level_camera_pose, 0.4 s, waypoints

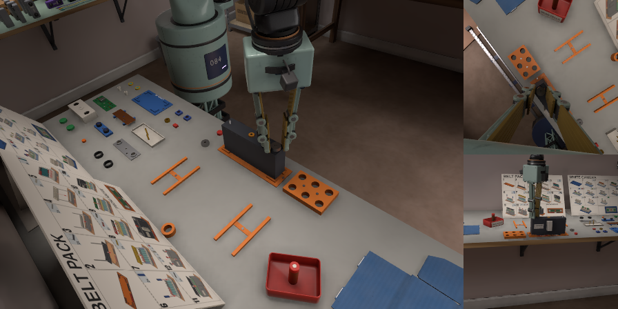R 58 485 521, 0 100 0, -100 0 -5, 31. Base. Camera 606, -7 71 70, 100 9 0
R515621380500600500400500495031 B500500500

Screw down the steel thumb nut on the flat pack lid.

R515621380500600500424500435031
